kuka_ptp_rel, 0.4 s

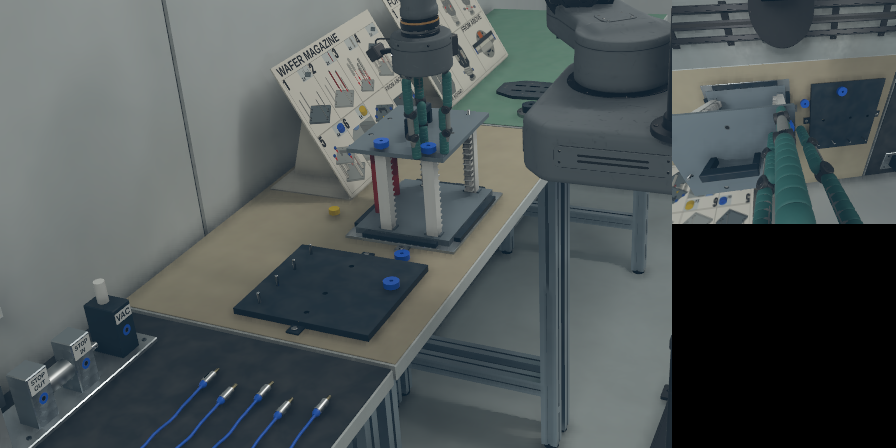R joints 54 -64 27 138 -4 17 148, 405 -82 178, 0 0 -100, -62 79 0, 40. Torso joints 936. Base. Camera -254 1369 841, 46 -77 -45, -88 -46 -10

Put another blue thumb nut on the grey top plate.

PTP_REL {A1 -0.87, A2 0.47, A3 -3.84, A4 -0.20, A5 -1.30, A6 4.64, A7 -3.41}
